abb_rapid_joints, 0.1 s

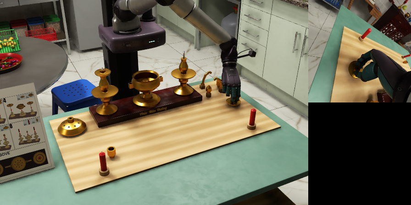R joints -12 68 42 85 82 -61 -58, 561 298 38, 0 0 -100, 93 -37 0, 13, tips 15 31 125, 24 61 125, 6 58 125, -10 40 64, -21 39 58. Torso joints 728. Base. Camera 1680 -517 809, -80 32 -50, 38 92 -3
MoveAbsJ [-12.4,67.7,41.8,85.3,82.0,-61.3,-58.3], vmax, fine, tool0;
g_MoveTo 13.5;
Set_thumb [14.6,30.9,124.5];
Set_index [23.9,60.6,125.5];
Set_middle [6.4,58.2,124.9];
Set_ring [-9.8,40.2,64.4];
Set_little [-21.3,39.1,58.1];
Set_torso [727.6];
Set_base [0.0,0.0,0.0];

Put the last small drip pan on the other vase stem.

MoveAbsJ [-11.6,65.5,42.7,87.0,83.2,-61.9,-59.0], vmax, fine, tool0;
g_MoveTo 0.0;
Set_thumb [16.8,50.7,118.3];
Set_index [22.5,51.4,122.7];
Set_middle [5.3,51.7,121.9];
Set_ring [-9.8,40.2,61.5];
Set_little [-20.2,39.4,55.3];
